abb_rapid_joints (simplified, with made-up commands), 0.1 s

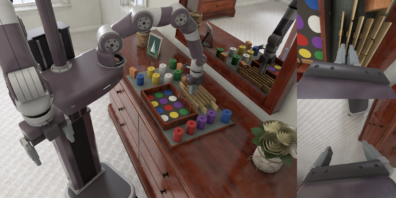R joints 16 -2 12 126 0 45 -16, 319 -262 361, 0 0 -100, 0 100 0, 94. L joints 56 60 18 77 0 25 -81, 312 558 67, 0 0 -100, 42 91 0, 13. Torso joints 950. Base. Camera 761 -384 877, -48 58 -65, 76 65 2
T_ROB_R: MoveAbsJ [16.1,-2.5,12.0,125.8,0.0,44.7,-16.1], v10, fine, tool0;
T_ROB_R: g_MoveTo 94.0;
T_ROB_L: MoveAbsJ [55.7,60.1,17.8,77.3,0.1,24.7,-80.5], v10, fine, tool0;
T_ROB_L: g_MoveTo 13.1;
Set_torso [950.0];
Set_base [0.0,0.0,0.0];

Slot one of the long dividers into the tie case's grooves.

T_ROB_L: MoveAbsJ [55.0,62.9,17.7,75.1,0.1,24.2,-79.9], v150, fine, tool0;
